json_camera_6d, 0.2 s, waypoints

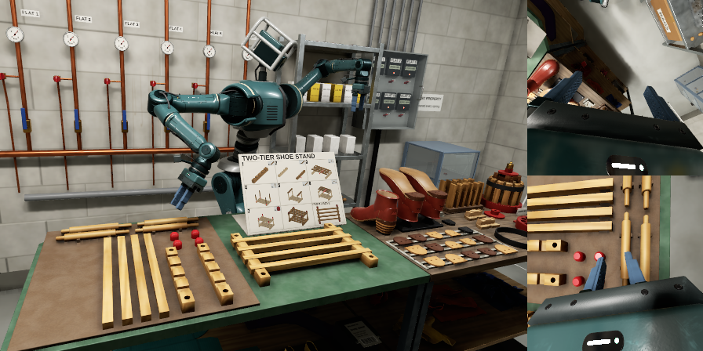R -295 98 1237, -52 85 -9, -57 -27 77, 34. L 468 -335 1806, -7 96 28, 52 -21 83, 110. Base. Camera 578, 7 -96 -28
{"right": {"position": [-0.295, 0.098, 1.237], "rotation": [-0.636, -0.451, -0.627, -0.572, -0.270, 0.775], "gripper": 0.034}, "left": {"position": [0.468, -0.335, 1.806], "rotation": [-0.852, -0.204, 0.483, 0.520, -0.208, 0.829], "gripper": 0.110}, "base": [0.000, 0.000, 0.000]}

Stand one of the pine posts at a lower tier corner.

{"right": {"position": [-0.324, 0.118, 1.243], "rotation": [-0.693, -0.484, -0.534, -0.452, -0.285, 0.845], "gripper": 0.034}, "left": {"position": [0.468, -0.334, 1.806], "rotation": [-0.852, -0.205, 0.482, 0.520, -0.209, 0.829], "gripper": 0.110}, "base": [0.000, 0.000, 0.000]}
